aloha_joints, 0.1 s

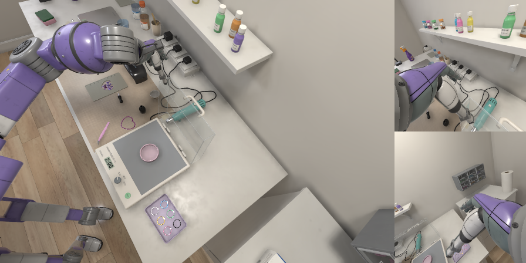R joints 107 35 -26 129 -105 92 -81, 434 -17 447, 2 81 -59, 100 -2 1, 96, tips 15 -12 123, 21 106 124, 4 106 125, -13 107 122. L joints -23 86 79 101 48 -106 108, 407 626 308, 39 11 -91, 31 -95 2, 94, tips 15 9 124, 23 -98 127, 6 -102 125, -10 -40 66. Torso joints 358. Camera 554 196 778, 2 43 -90, 98 18 10
[-0.398, 1.503, 1.378, 1.755, 0.840, -1.851, 1.883, 0.97, 0.015, 0.009, 0.124, 0.023, -0.098, 0.127, 0.006, -0.102, 0.125, -0.010, -0.040, 0.066, 1.872, 0.609, -0.458, 2.257, -1.837, 1.600, -1.408, 1.00, 0.015, -0.012, 0.123, 0.021, 0.106, 0.124, 0.004, 0.106, 0.125, -0.013, 0.107, 0.122, 0.358]

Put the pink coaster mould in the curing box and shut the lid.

[-0.430, 1.591, 1.315, 1.545, 0.829, -1.681, 1.857, 0.98, 0.015, 0.010, 0.124, 0.024, -0.103, 0.125, 0.006, -0.102, 0.125, -0.010, -0.040, 0.066, 1.872, 0.609, -0.457, 2.256, -1.836, 1.600, -1.409, 1.00, 0.015, -0.012, 0.123, 0.021, 0.106, 0.124, 0.004, 0.106, 0.125, -0.013, 0.107, 0.122, 0.358]
